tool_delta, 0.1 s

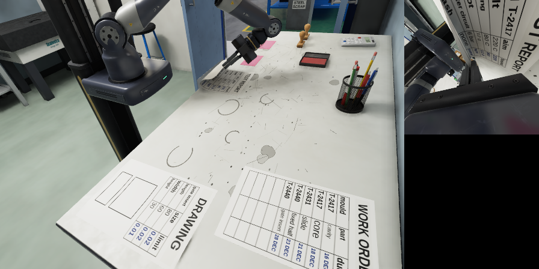R 51 403 917, -82 56 -13, 56 75 -34, 2. Camera 480, -8 64 76, 99 12 0

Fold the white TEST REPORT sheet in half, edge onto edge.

R502509496496499501498
